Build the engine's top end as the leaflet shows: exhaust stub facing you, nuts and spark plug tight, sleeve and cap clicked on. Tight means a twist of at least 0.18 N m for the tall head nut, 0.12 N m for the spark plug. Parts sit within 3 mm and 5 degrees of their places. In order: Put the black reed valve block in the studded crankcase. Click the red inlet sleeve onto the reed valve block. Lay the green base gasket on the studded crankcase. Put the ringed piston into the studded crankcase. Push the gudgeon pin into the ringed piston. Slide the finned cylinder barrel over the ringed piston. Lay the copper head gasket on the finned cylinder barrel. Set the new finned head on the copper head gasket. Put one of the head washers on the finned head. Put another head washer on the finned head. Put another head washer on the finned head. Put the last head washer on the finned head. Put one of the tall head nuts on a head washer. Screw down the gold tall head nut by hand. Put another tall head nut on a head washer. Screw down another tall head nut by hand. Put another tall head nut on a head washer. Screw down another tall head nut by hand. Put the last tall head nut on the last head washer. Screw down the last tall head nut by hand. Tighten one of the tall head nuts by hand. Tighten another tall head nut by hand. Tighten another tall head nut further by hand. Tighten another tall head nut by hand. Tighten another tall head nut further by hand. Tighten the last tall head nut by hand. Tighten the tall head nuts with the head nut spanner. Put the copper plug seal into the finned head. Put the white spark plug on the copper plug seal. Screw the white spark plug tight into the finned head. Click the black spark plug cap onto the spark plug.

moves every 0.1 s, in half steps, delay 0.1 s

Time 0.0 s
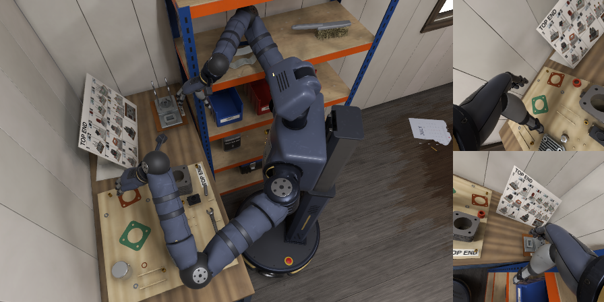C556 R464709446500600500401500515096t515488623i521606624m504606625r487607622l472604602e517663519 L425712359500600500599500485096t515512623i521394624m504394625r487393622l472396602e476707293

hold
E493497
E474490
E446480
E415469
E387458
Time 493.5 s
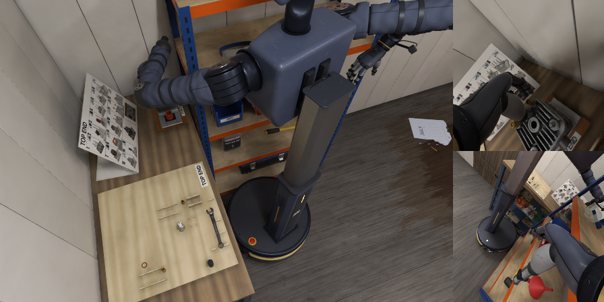C556 R646723493500600500412500452096t515488623i521606624m504606625r487607622l472604602e668623451 L404737513501600501600499501029t515475624i524431626m506431625r490460566l479461559e430678432

L502498498498412500500
L503502497498458498500
L502500498
hold
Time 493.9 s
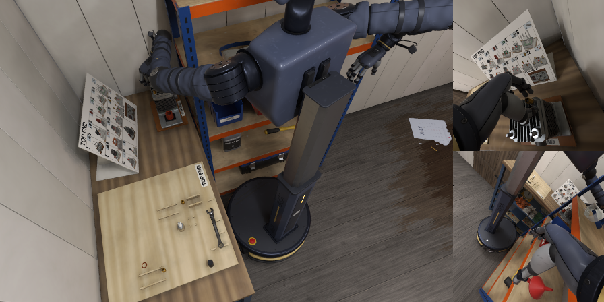C556 R646723494500600500412500452096t515488623i521606624m504606625r487607622l472604602e668623451 L405737513500600500582500558029t515475624i524431626m506431625r490460566l479461559e440677448

hold
hold
L502502498498500500500t500496500i500505500m500503500
L505502495t500495500m500504500
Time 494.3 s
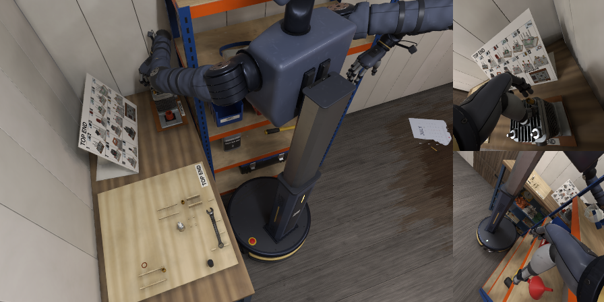C556 R646723493500600500412500452096t515488623i521606624m504606625r487607622l472604602e668623451 L405736512500600500582500558029t515475624i524431626m506431625r490460566l479461559e440677448

Lt500495500i500506500m500504500
Lt500495500i500506500m500504500
L500500498t500496500i500506500m500504500
L500500500500506500500t500496500i500506500m500504500
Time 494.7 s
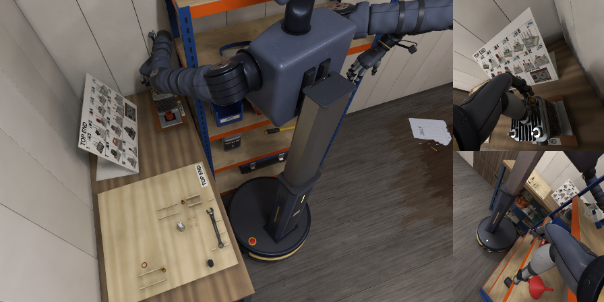C556 R646723493500600500412500452096t515488623i521606624m504606625r487607622l472604602e668623451 L405737512500600499582500558017t515469624i524438626m506436625r490460566l479461559e440678448

L498500500500540500500t500496500i500506500m500504500
L498500500500576500500t500496500i500501499m500504500
L497502497500594500500t500495500m500504500e445494412
L497500497500598500500t500500499m500505500
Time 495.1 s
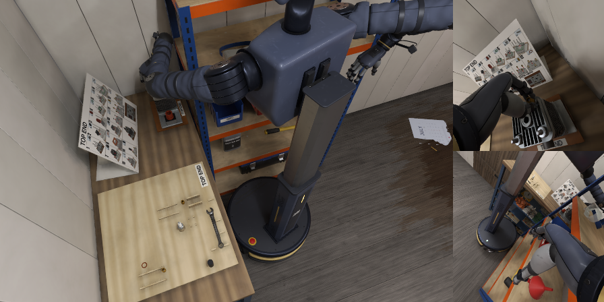C556 R646723494500600500412500452096t515488623i521606624m504606625r487607622l472604602e668623451 L405737512500600499595500532008t515465625i524444626m506441625r490460566l479461559e435679440

L497500497500598500500t500494498i499504499m500501499
L498502498500596500500t500484494i498509498m500504497r500500498l500500498
L498502500500598498500t501476491i498512497m500506496r500500497l501500497e467472428
L496500501500596498500t501476491i498512496m500507497
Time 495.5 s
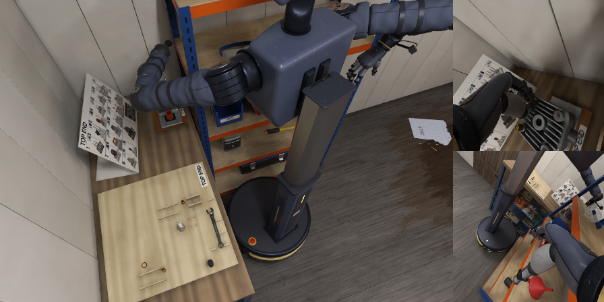C556 R646723493500600500412500452096t515488623i521606624m504606625r487607622l472604602e668623451 L405737512499600499592500461007t516465624i524443625m506444624r490460565l478461559e426676422

L496498501502590500500t501478491r500500497l501499497
L497500503502582500500m499508496r500500497e482464475
L497500503502574500500l500500498
L495500505502566500500r500499497l500500498
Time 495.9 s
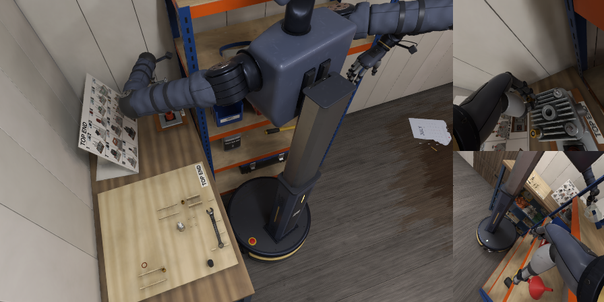C556 R646723493500600500412500452096t515488623i521606624m504606625r487607622l472604602e668623451 L405737511499600499547500412003t516463624i524445625m506444624r490460561l479460555e421669413

L495500505502562500500
L495498505500562500500t500480492r500499497l500499498
L495498507500564500500
L497498507502564498500
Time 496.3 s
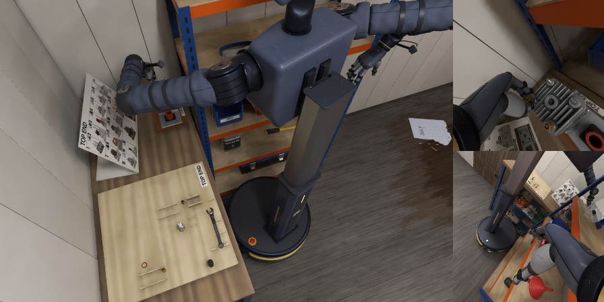C556 R646723493500600500412500452096t515488623i521606624m504606625r487607622l472604602e668623451 L405737511499600499500499400002t517462624i524445625m505445624r490459558l478460553e420666414

L497498507502568498500t499480491i497511495m501506497r500499499l500499499
L498500509500578500500
L500500508500578500500
L502498508502548498500t497480492m500505498r500499499
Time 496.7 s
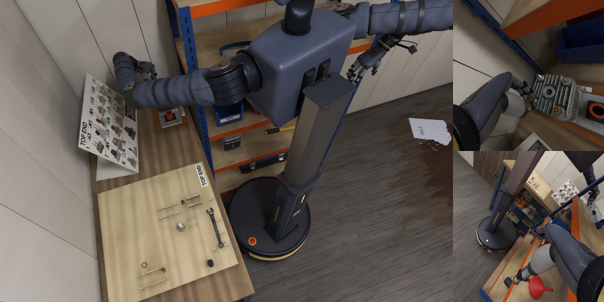C556 R646723493500600500412500452096t515488623i521606624m504606625r487607622l472604602e668623451 L404737512499600500450500413003t517463624i525445625m506445623r490458557l478458552e424670425

hold
L503498505500502500500
hold
hold
